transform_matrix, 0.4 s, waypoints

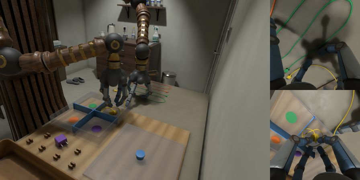R 580 -27 77, 0 -1 -100, 100 1 0, 29, tips 0 -24 179, 24 0 179, 0 24 179, -24 0 179. L 612 202 9, 0 0 -100, 100 1 0, 34, tips 0 27 162, 146 0 157, 0 -27 163, -146 0 157. Base. Camera 950 -591 483, -37 81 -45, 89 44 7
right matrix: -0.009 1.000 0.000 0.580 1.000 0.009 -0.007 -0.027 -0.007 0.000 -1.000 0.077; gripper: 0.029; thumb: 0.000 -0.024 0.179; index: 0.024 0.000 0.179; middle: 0.000 0.024 0.179; ring: -0.024 0.000 0.179
left matrix: -0.014 1.000 0.000 0.612 1.000 0.014 -0.005 0.202 -0.005 0.000 -1.000 0.009; gripper: 0.034; thumb: 0.000 0.027 0.162; index: 0.146 0.000 0.157; middle: 0.000 -0.027 0.163; ring: -0.146 0.000 0.157
base: 0.000 0.000 0.000

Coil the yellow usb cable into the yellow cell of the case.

right matrix: -0.769 0.639 0.000 0.579 0.639 0.769 -0.002 -0.025 -0.001 -0.001 -1.000 0.073; gripper: 0.030; index: 0.025 0.000 0.179
left matrix: -0.014 1.000 0.000 0.612 1.000 0.014 -0.005 0.202 -0.004 0.000 -1.000 0.009; thumb: 0.000 0.026 0.163; index: 0.147 0.000 0.157; middle: 0.000 -0.026 0.162
